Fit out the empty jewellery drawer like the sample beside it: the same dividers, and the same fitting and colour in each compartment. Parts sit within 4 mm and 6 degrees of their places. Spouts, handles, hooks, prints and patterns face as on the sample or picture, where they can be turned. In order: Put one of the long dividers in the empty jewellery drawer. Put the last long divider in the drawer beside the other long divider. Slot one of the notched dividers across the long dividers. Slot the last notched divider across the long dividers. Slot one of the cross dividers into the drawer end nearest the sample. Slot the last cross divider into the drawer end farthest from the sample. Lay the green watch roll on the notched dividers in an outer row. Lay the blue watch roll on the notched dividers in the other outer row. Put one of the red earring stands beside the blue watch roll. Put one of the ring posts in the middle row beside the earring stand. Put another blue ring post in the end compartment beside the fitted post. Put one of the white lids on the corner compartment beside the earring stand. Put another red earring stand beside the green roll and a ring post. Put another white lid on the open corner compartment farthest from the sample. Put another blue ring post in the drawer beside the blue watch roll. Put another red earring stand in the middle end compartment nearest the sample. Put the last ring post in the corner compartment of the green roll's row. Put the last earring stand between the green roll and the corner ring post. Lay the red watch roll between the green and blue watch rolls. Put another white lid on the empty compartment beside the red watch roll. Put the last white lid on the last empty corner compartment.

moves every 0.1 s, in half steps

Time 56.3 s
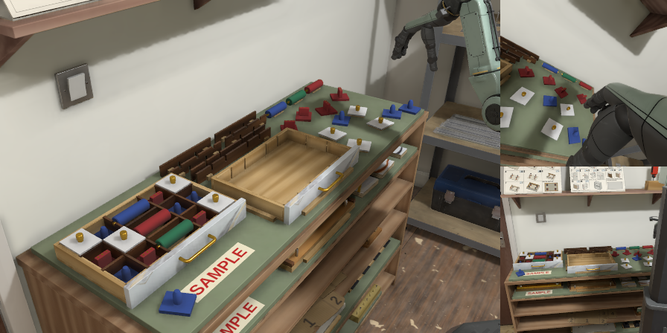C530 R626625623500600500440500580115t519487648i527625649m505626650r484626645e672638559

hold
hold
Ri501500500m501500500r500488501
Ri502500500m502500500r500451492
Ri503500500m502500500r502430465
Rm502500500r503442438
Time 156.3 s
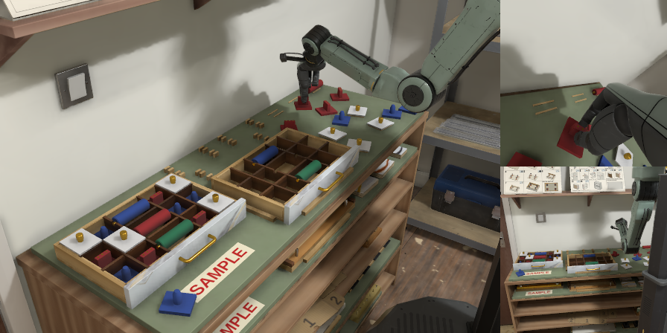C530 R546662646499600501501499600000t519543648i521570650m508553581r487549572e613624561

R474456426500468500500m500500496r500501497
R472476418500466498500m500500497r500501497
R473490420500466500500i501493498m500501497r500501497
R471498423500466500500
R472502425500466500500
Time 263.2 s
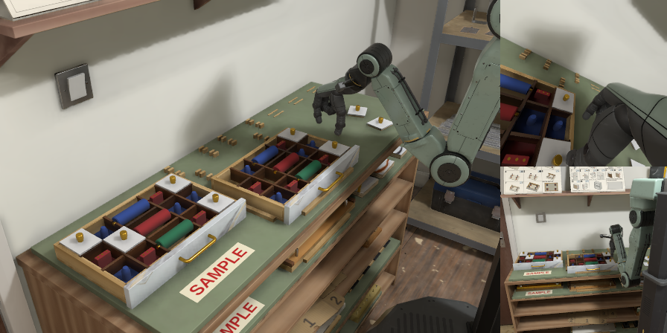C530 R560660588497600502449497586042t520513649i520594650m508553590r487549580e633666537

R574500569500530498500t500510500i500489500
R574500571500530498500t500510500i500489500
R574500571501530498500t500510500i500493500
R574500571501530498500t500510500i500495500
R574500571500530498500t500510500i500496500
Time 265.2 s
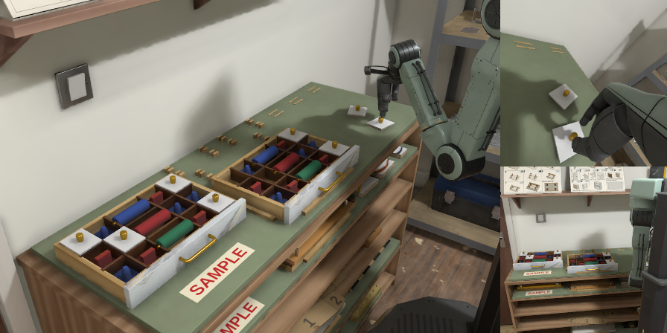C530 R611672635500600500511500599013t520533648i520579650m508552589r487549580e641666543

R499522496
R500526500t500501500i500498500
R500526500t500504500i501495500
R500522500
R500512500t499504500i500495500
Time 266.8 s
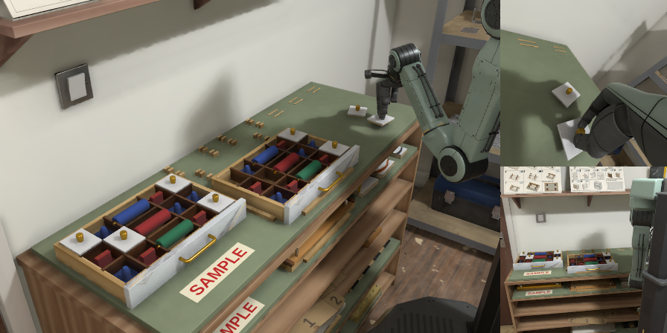C530 R610672634500600500508500600002t519540648i522569650m508553582r487549573e642667541

R481422482500480500500t501508498i501492497m500500496r500501497
R464426463500476500500i501492498r500501497
R446440447500472500500t501508498m500500497r500501497
R433462436500468498500m500501497r500501497
R428480431498466499500
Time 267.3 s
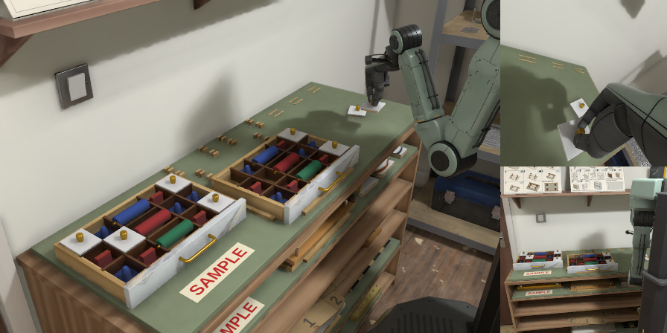C530 R599657623500600501485499599003t519540648i521569650m508553577r487550569e637666547

R427494429498464500500
R430498430499464502500r500501499
R431500434498464500500
R433500436498464500500
R433502436498464500500
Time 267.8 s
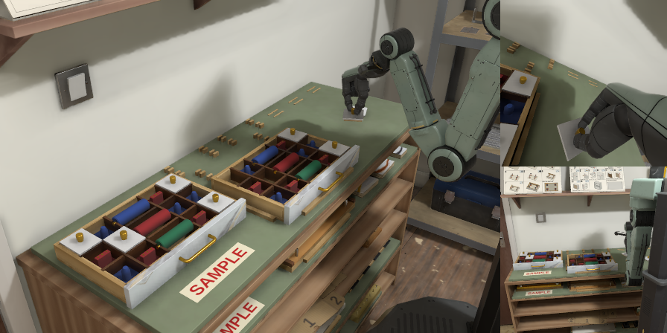C530 R578656603501600501450499587003t519540648i521569650m508554576r487551567e635666543

R436502437499466502500
R436502437499466502500
R438500439498464500500
R436500439498464500500
R436500439499464502500
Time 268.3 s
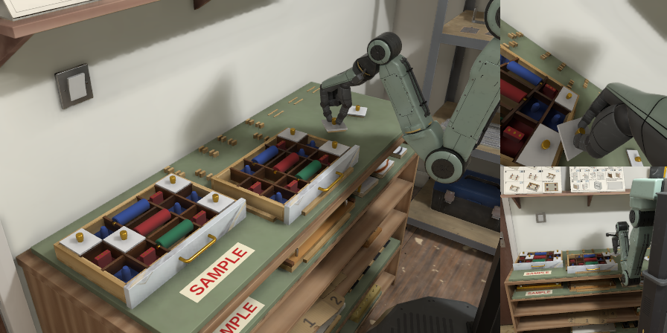C530 R563656588501600501427500568003t519540648i521569650m508554576r487551567e632666541

R436500437499464502500
R436502437498464500500
R436502437498464500500
R433500436498464500500
R431500434498466500500
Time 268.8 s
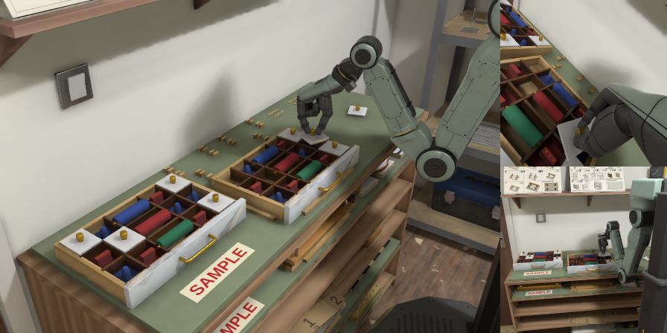C530 R543656569501600501407501537003t519540648i521569650m508554576r487551567e625664541

R430500432499466502500
R427500429499464502500
R425500427498466500500
R425502427498468500500
R425506427499468502500
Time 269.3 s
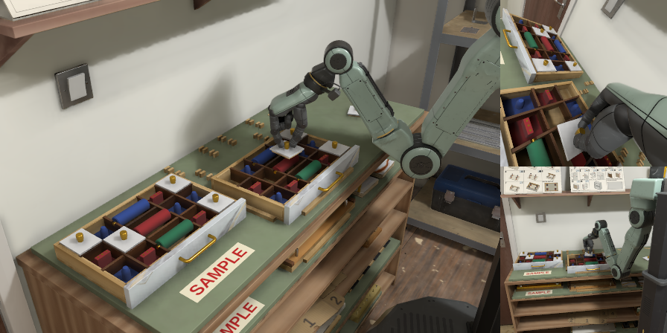C530 R523656549501600501400501506003t519540648i521569650m508554576r487551567e612661539

R435520435499472502500
R446534447499478502500
R467540467499486502500
R486536485499490502500t502507498i501493497m500500499
R497524497
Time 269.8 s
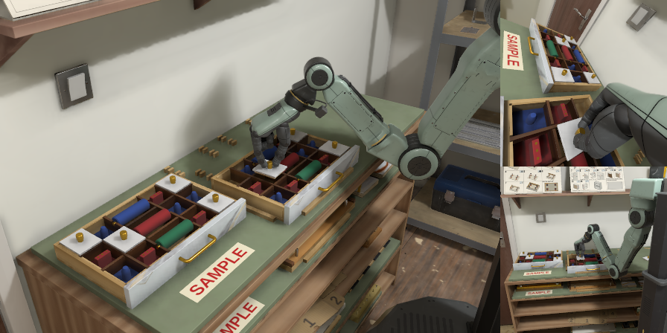C530 R513665539500600501401501490003t519539648i522569650m508554576r487551567e609660537

hold
hold
hold
R498502499
R497504497500502502500
R499504496
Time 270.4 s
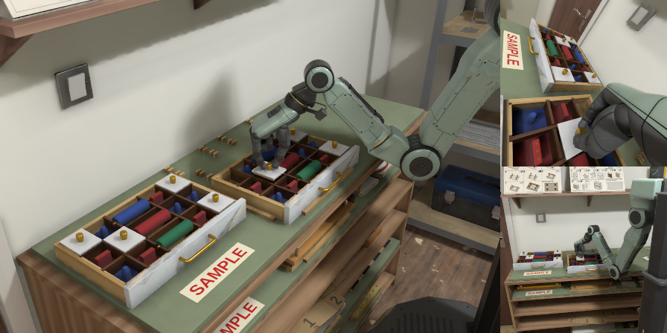C530 R513666539499600501400499490003t520539648i522569650m508554576r487551567e611660536

R501506498
R500508500
R500510500
R500510500
R500508500t501506499i501495499
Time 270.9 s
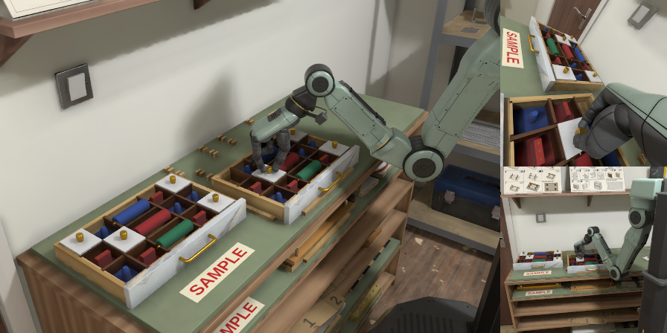C530 R513668539499600501400499491003t520539648i522569650m508554576r487551567e612661536

Rt500502500i500498500
Rt500499500i500500499
Ri500500499
R500500500t500499500i500501500
Rt500499500i500501500
Ri500502500
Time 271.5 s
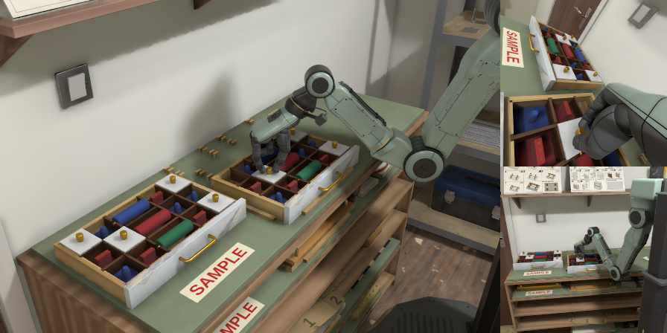C530 R513668539499600501400499491006t519537649i521571650m508554575r487551567e613661536

R500496500i500501500
R503480503500502500500t500496500i499505500m500500502r500499501
R507464511500506500500i499506500m500499506r500498506
R525466537500512500500m500499505r500499507
R545478567500520500500t500499500m500499508r500500508
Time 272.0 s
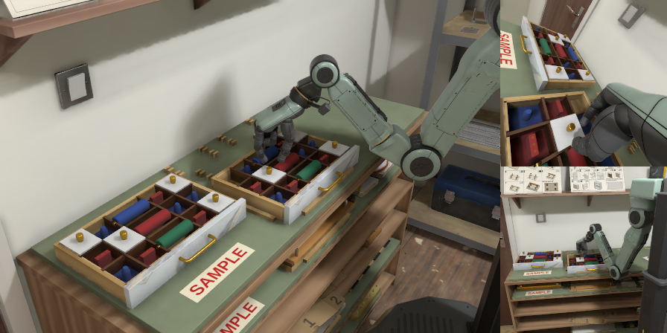C530 R517662545499600501400499498013t519534649i521578650m508553581r487550573e611661537

R557490583500526498500m500500505r500499506
R562498588500530498500m500501505r500499505
R563500590500534500500m500500503r500499503
R561500590500536500500m500500503
R560500588501536498500
